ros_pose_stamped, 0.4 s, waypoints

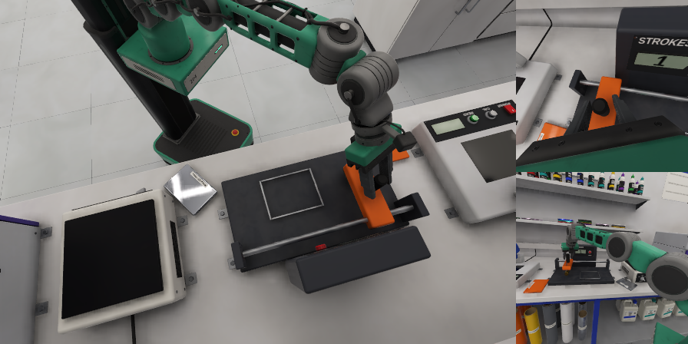R 851 -176 160, 53 -20 -82, -36 -93 0, 46. Camera 703 -459 696, -20 30 -93, 86 50 -2
pose: {position: {x: 0.8511, y: -0.1756, z: 0.1600}, orientation: {x: 0.939, y: -0.173, z: 0.294, w: 0.054}}
gripper: {position: 0.0457}

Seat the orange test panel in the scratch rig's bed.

pose: {position: {x: 0.8082, y: -0.1473, z: 0.1765}, orientation: {x: 0.940, y: -0.167, z: 0.295, w: 0.046}}
gripper: {position: 0.0137}
